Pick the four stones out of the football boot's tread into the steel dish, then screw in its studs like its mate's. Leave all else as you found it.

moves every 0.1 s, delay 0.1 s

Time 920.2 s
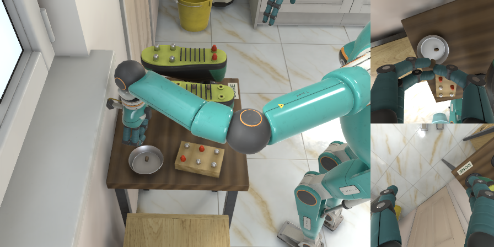C551 R576678519500600499435500424126t500425646i512574647m488574647e630633567 L467712411500600500529500596000t500510630i512490632m488497629e531653372

L500536501500476499500
L500528500500480499500
L500520500500485500500
L500511500
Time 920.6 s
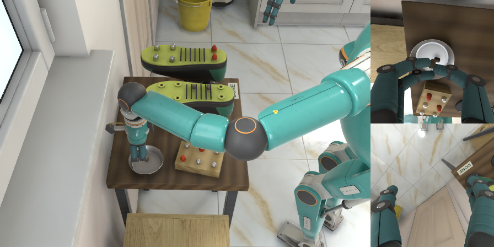C551 R576678519500600499435500424126t500425646i512574647m488574647e630633567 L467727411500600500495500600000t500510630i512490632m488497629e531660374

L500503500500498500500
L500500500
hold
L500501500
L500508500
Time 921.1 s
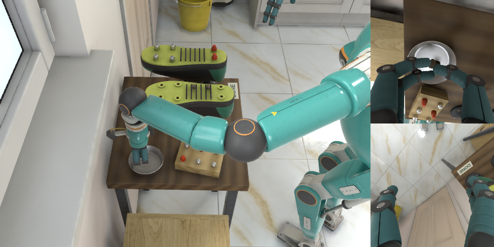C551 R576678519500600499435500424126t500425646i512574647m488574647e630633567 L467730411500600500488500599000t500510630i512490632m488497629e531662374

L500516501
L500519501
L500515500
L500511500
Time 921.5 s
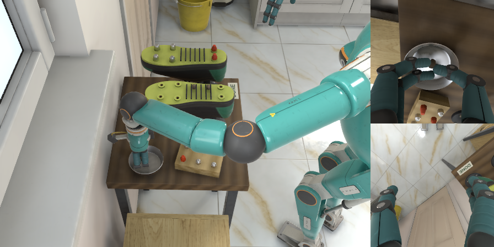C551 R576678519500600499435500424126t500425646i512574647m488574647e630633567 L467736412500600500488500599000t500510630i512490632m488497629e530665375

L500507500
hold
hold
L500500500
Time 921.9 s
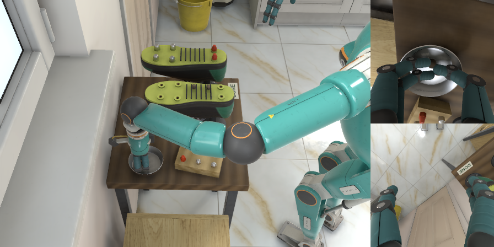C551 R576678519500600499435500424126t500425646i512574647m488574647e630633567 L467739412500600500489500599000t500510630i512490632m488497629e530666375

hold
Lt500496498i500505498
L500500500500499500500t500499499i500502499
Lt500501500i500499500m500499500
L500500500500499500500t500503500i500498500m500497500
L500499500500498500500t500504500i500496500m500496500
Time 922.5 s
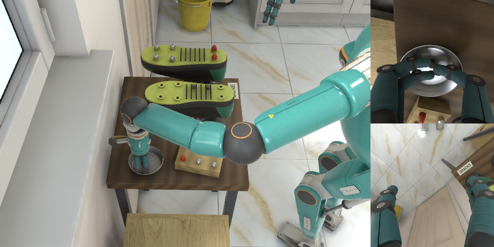C551 R576678519500600499435500424126t500425646i512574647m488574647e630633567 L467739412500600500488500599000t500510631i512490632m488497629e530666375

Lt500505500i500495500m500495500
L500497500500498500500m500497500
L500487500500493500500t500503500i500496500
L500475500500487500500t500501500m500498500
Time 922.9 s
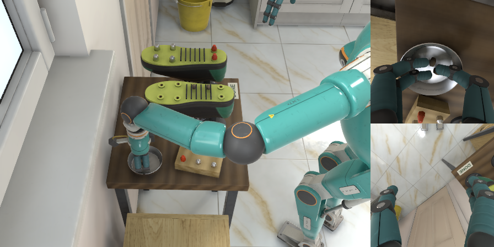C551 R576678519500600499435500424126t500425646i512574647m488574647e630633567 L467738412500600500485500599008t500515630i512486631m488492629e530666375

L500461501500481501500t500499500i500502500m500496501
L500452500500476502500i500503499m500496501
L500447500500474501500t500498499
L501447502500474500500
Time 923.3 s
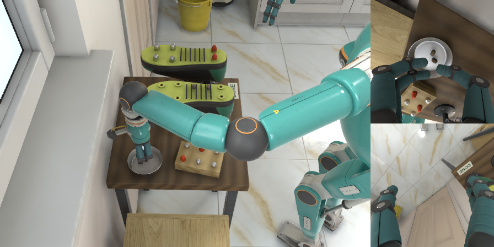C551 R576678519500600499435500424126t500425646i512574647m488574647e630633567 L467723412498600500459499591010t500515630i512485631m488489630e531658372

L505448507500474499500i500501500
L511452514500473498500
L519463525500473499500
L527475534500474499500
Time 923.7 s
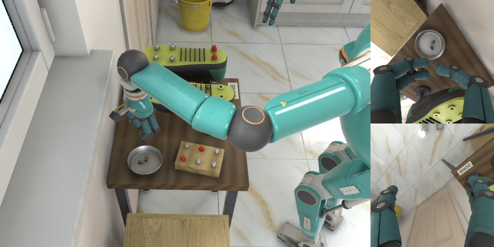C551 R576678519500600499435500424126t500425646i512574647m488574647e630633567 L469701415499600500427500569009t500514629i512487631m488488630e531649372

L532487539500474500500
L534495541500473500500
L534500542501473499500
L533500542501473499500
